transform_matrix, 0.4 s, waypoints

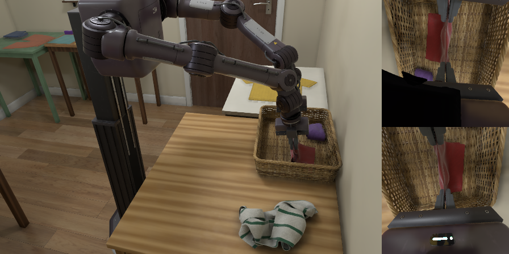R 658 -13 103, 16 13 -98, 99 0 17, 3. L 649 99 117, 16 -14 -98, -99 -1 -16, 2. Base. Camera 620 -1000 820, -29 79 -54, 95 30 -8
right matrix: -0.024 0.986 0.164 0.658 0.991 0.002 0.130 -0.013 0.128 0.166 -0.978 0.103; gripper: 0.003
left matrix: -0.014 -0.987 0.162 0.649 -0.991 -0.008 -0.136 0.099 0.135 -0.162 -0.977 0.117; gripper: 0.002
base: 0.000 0.000 0.000

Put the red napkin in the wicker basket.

right matrix: -0.014 0.996 0.082 0.630 0.992 0.003 0.129 -0.013 0.129 0.084 -0.988 0.072; gripper: 0.000
left matrix: -0.003 -0.997 0.083 0.618 -0.991 -0.008 -0.137 0.099 0.137 -0.082 -0.987 0.082; gripper: 0.000
